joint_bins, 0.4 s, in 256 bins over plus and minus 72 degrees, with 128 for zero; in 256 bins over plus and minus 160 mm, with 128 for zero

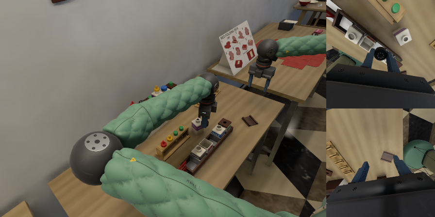R joints 107 68 -102 121 -83 90 -48, 644 -360 182, 0 0 -100, -98 -18 0, 70. L joints 106 32 -103 115 100 -80 116, 659 16 161, 1 -1 -100, 58 -81 1, 34. Torso joints 535. Camera 216 522 807, 64 -42 -64, -60 -79 -9

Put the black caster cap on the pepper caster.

128 128 128 128 128 128 128 163 130 142 123 142 125 130 173 68 129
